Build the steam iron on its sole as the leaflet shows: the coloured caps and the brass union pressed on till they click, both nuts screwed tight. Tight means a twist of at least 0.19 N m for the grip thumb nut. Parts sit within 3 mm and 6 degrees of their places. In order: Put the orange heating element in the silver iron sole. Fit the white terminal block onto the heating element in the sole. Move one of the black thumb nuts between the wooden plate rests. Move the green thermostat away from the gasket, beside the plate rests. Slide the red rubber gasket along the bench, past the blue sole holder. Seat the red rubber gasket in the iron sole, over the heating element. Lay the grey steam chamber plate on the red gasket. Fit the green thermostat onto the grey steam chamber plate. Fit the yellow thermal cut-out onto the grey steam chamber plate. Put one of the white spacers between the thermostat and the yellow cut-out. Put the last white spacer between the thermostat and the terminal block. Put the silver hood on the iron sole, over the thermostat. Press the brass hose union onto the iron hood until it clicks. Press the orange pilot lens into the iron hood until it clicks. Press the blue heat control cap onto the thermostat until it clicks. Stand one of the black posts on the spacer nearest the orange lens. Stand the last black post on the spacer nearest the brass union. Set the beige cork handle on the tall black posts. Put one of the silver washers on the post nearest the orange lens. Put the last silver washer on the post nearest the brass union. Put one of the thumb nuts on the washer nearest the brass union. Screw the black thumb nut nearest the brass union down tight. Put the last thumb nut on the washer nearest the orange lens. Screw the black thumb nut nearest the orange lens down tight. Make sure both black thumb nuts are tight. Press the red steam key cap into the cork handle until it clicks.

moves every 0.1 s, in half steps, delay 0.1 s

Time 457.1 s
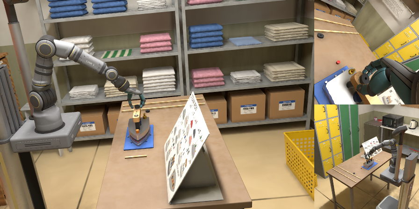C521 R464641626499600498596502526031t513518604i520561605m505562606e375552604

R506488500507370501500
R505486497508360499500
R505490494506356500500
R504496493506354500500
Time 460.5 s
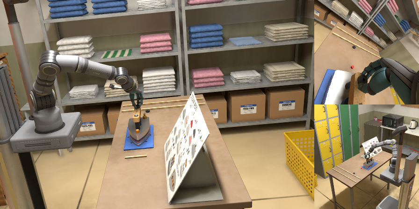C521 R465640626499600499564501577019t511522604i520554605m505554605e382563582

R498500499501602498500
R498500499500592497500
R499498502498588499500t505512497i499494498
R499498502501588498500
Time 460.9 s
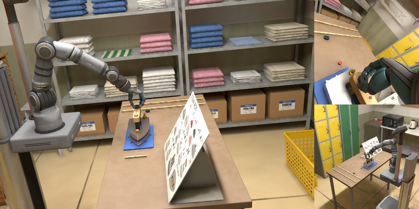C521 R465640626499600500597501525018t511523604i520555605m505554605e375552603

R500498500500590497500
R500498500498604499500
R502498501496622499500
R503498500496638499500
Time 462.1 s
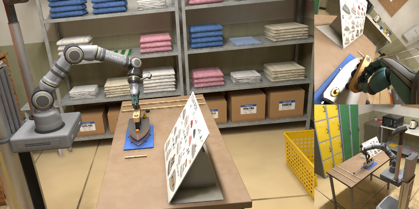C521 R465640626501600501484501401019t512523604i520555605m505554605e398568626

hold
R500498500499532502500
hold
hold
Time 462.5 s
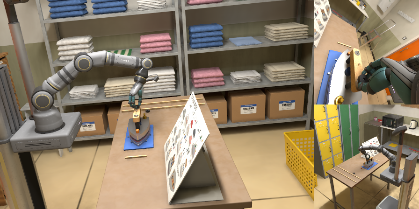C521 R465640626500600500431500428019t513523604i521555605m505554605e406578627

hold
Rt503508498i499495499m500496499
Rt501502500i500499500m500499500
Rt500499500i500501500m500501500
Rt500499500i500501500m500501500
Rt500498500i500502500m500502500
Rt500498500i500502500m500502500
Rt500496500i500504500m500506499
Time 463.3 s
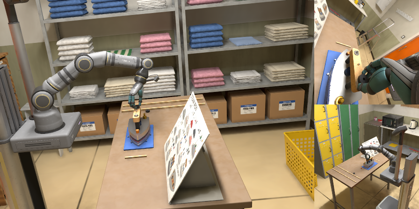C521 R465640626500600500430500429024t512521605i521558606m505557606e407579627

Rm500505499
Ri499502500m500503500
hold
R500500497502486501500
R500500497500446500500
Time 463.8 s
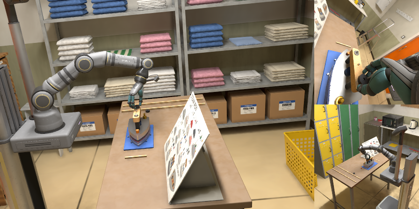C521 R465640626500600500430500429031t512518604i520561606m505562606e407579627

R501500498500404500500
R500498500500374500500e428416492
R498498499500360500500
R498498499500356500500
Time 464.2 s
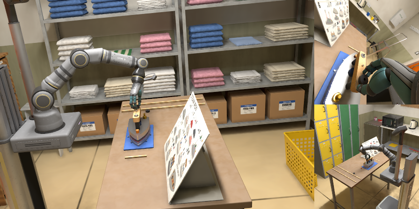C521 R465640626500600500463500407031t512518604i520561606m505562606e401571627

R497498500500354500500
R499498502500354500500
R499498502500354500500
R497498500500354500500
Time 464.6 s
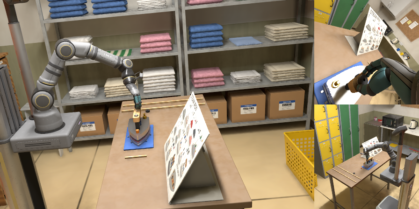C521 R465640626500600500541500409031t512518604i520561606m505562606e387558622

R497498500501360498500
R498498499501376498500
R498498499501394498500
R501498498501406498500
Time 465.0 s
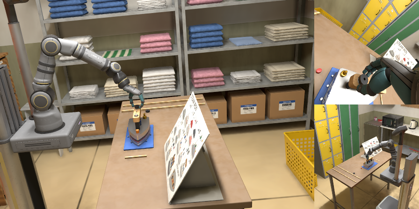C521 R464640626499600500593501464031t512518604i520561606m505562606e375552615

R504498495501414498500
R507498495501416498500e511508428
R507498495501418498500e518516408
R507496498504410498500
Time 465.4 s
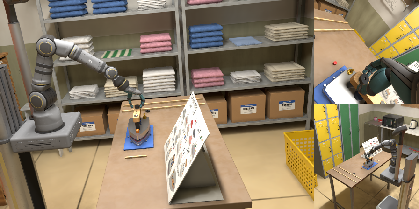C521 R464640626498600499599502514031t512518604i520561606m505562606e374551609

R506492500506392500500
R506490500506374500500
R504488498507362498500
R504492495507356498500
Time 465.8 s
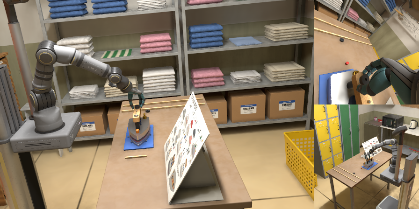C521 R464641627499600498577503564031t512518604i520561606m505562606e379558589

R502496494506354500500
R502500494504354501500
R501502496502354501500
R500504497500354503500
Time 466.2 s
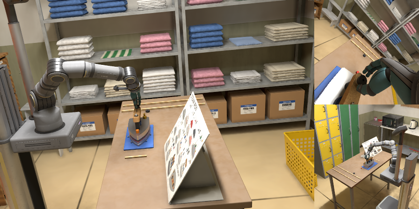C521 R465639626501600499508501600031t512518604i520561606m505562606e393575576

R500504497499354504500
R498504499499368504500
R498502499499400504500
R496502499499436504500
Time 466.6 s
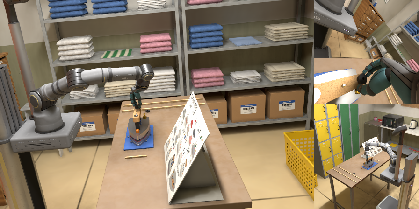C521 R465639626502600500434501576031t512518604i520561606m505562606e409589587

hold
hold
hold
Rt500505500i500495500m500495500
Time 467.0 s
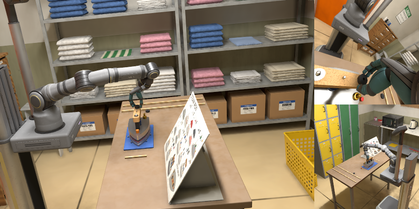C521 R465640626500600501416500555031t512518604i520561606m505562606e413593594

Rt500506500i500494500m500494500
Ri500494500m500494500
Rt500502500i500494500m500494500
Ri500498499m500498499
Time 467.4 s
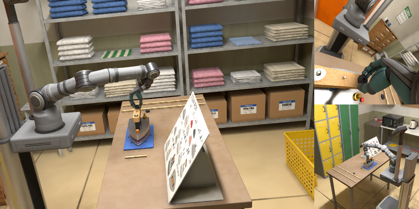C521 R465640626500600500416500554022t512521605i520557606m505557606e413593594

Rt501507498i500496498m500497498
Rt501513496i499495498m500495497
Rt502515496i499493498m500494497
R501498498500516500500
R500498500500558500500t501513497m500494498
R500498500500600500500
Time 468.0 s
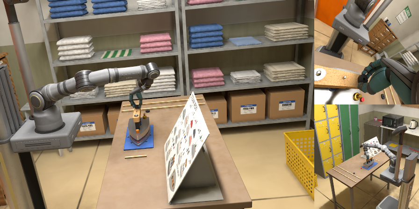C521 R465640626500600500416500555020t513523604i520555605m505555605e413593594

R498498499500630500500e421440398
R498498499502644501500
R498498499503648500500
R500498500503650500500
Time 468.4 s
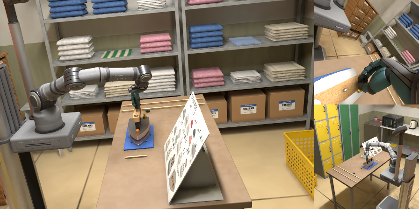C521 R465640626500600499463501593019t512523604i521555605m506555605e403584580

R500498500503650500500
R500498500503650500500
R497500500500650500500t503514496
R497502500500642500500
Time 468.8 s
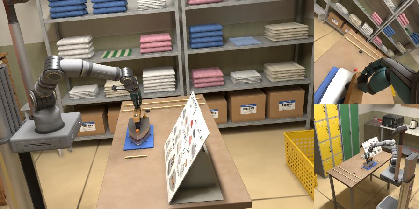C521 R465640626500600499543501590019t511523605i520555605m506554605e386568578

R498502499500624500500
R498500499500606497500t506514496
R498498499500592497500
R500498500500588497500
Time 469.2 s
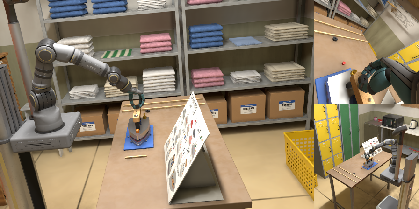C521 R465640626498600499592502539019t510524604i521555605m505555605e376554598

R499498502501586498500
R500496503501586498500
R502498501498596499500
R502498501496614499500t505512497i498491498
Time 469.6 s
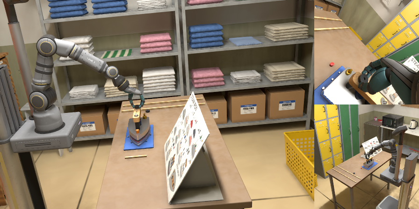C521 R464640626499600501600501492019t512524604i521556605m505555605e373551612

R503498500496632499500
R503498500494644498500e570534544
R503498500496648499500
R502498501496650499500
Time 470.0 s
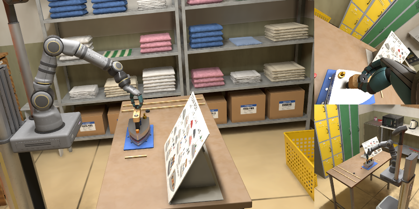C521 R464640626499600502574502432019t513523604i520555605m505554605e379554619

R502498501496650502500
R502498501496648502500
R502498501497648503500
R502498501499648502500
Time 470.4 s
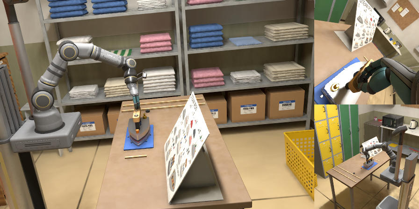C521 R465640626501600501510501401019t512523605i520555605m505554605e394564626

R502498501499628502500
R502498501497584503500
hold
R501498498500516503500
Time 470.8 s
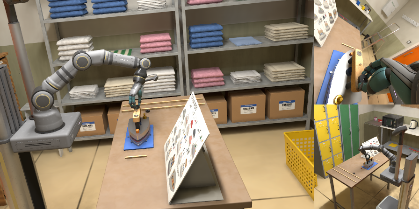C521 R465640626501600500438501421019t512523605i520555605m505555605e405577628

hold
R501498498
hold
Rt504511497i499494498m500496499
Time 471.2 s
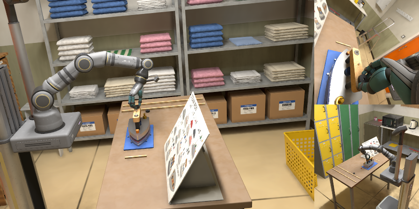C521 R465640626500600500429500429019t512523604i520556606m505555605e407579627

Rt502504499i500498499m500498499
Rt500499500i500501500m500501500
Ri500501500m500501500
Rt500498500i500501500m500502500
Rt500498500i500502500m500502500
Rt500495500i500505500m500505500
Rt501496500i500504500m500505500
Ri500502500m500503500
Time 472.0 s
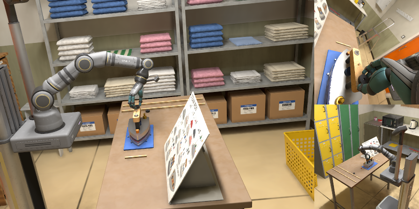C521 R465640626500600500429500429027t512520605i520559606m505559605e407579627

hold
R498500499500494500500
R498500499500460500500m500499500
R500498497500416500500
R500498497500380500500e434420494
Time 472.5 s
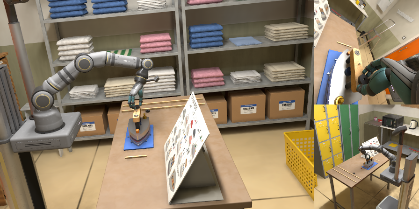C521 R465640626500600500433500426032t513517605i520562606m505562605e406578628

R498498499500362500500
R500498500500356500500
R499498502500354500500
R499498502500354500500
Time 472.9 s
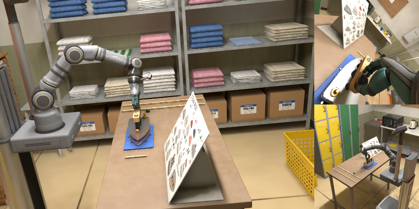C521 R465640626500600500486500401031t513517605i520562606m505561605e395565626

R497498500500354500500
R497498500501354498500
R497500500501356498500
R497500500501372498500
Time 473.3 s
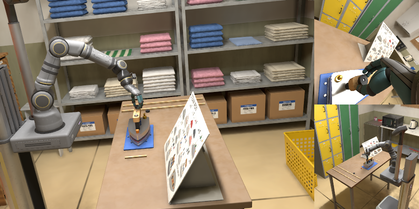C521 R465640626499600500569501428031t513517605i520562606m505561605e381555620

R498498499501390498500
R501498498501406498500
R504498495501414498500
R507498495501418498500
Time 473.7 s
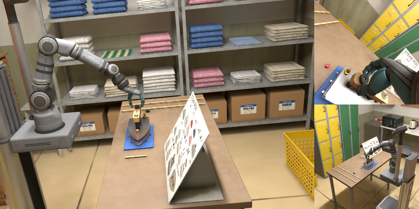C521 R464640627498600500599502486031t513517605i520562606m505561605e373551614

R505498497501418498500e516512416
R504496498503414497500
R504494498504398498500
R506490500504380498500
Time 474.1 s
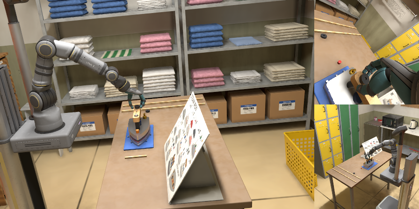C521 R464641626498600498597502525032t513517605i520562606m505561605e375553603

R507488498506366500500
R505490497506358500500
R502496494506354500500
R501500496503354500500
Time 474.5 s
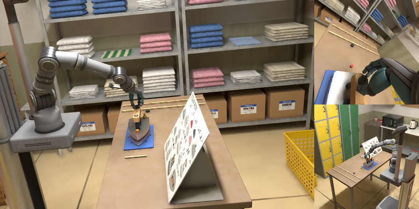C521 R465640627500600498554502584032t513517605i520562606m505561605e384564582

R500502494502354501500
R500504497502354501500
R500504497500354503500
R500504497499358504500
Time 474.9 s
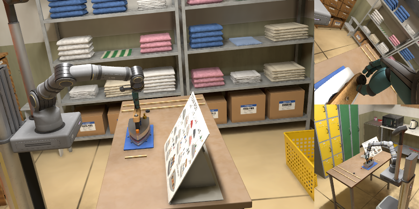C521 R465639626502600500476501597032t513517605i520562606m505561605e400581579

R497504497499384504500
R496504499497420503500
R496502499497456503500
hold
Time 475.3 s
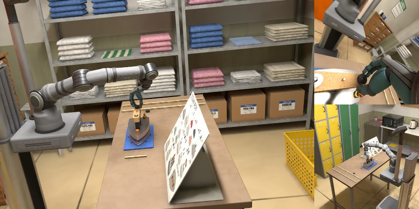C521 R465640626501600501424500565032t513517605i520562606m505561605e412591592

hold
Rt500502500i500497500m500497500
Rt500505500i500494500m500495500
Rt500505500i500494500m500495500
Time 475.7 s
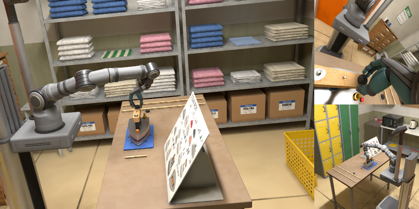C521 R465640626500600500416500554031t513517605i520561606m505560605e413592594

Rt500505500i500494500m500494500
Rt500505500i500494500m500494500
Rt500503499i499498499m500498499
Rt501508498i499496498m500497498
Rt501513496i498494498m500495497
R501500498500504500500t501514496i499493498m500494497
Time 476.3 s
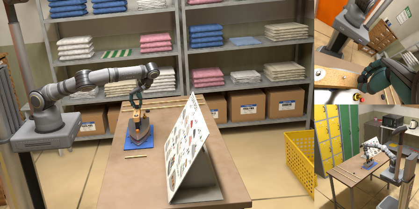C521 R465640626500600500416500554021t513521605i520555606m505555606e413592594

R501500498500540500500i499492498m500493497
R500500500500586500500
R500498500500622500500
R498498499500640500500e409428404
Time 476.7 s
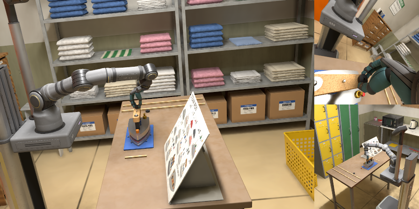C521 R465640626500600499432501574019t513523604i521554605m506555605e411590590

R500498500503648500500
R500498500503650500500
R500498500503650500500
R498498499503650500500
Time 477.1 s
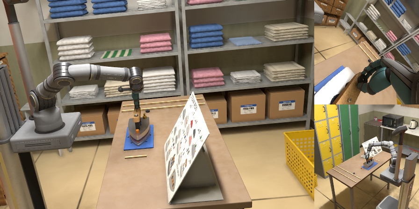C521 R465640626500600499495501600019t513522604i521554605m506555605e396578577

R498500499503650500500
R498502499500648500500
R500502497500632500500
R500500497498610499500t504515496i499495498
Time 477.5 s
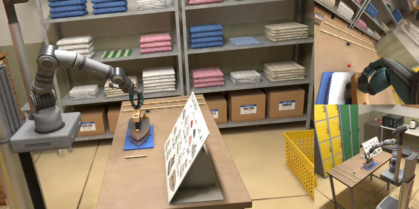C521 R465640626499600499577501564019t511522604i520553605m506555605e381560586

R500498497500594497500
R500498497500586497500
R498498499501584498500
R500498500500586500500
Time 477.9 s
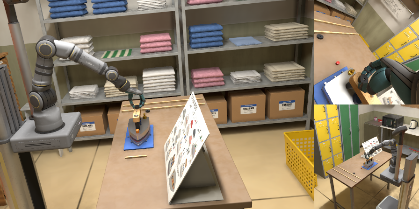C521 R465640626499600500598501521019t512523604i521554605m506555605e375552606

R500498500498588499500t503513497i498493499m499492498
R501498498496606499500
R501498498496624499500
R503498500494640498500t503511497i499491497
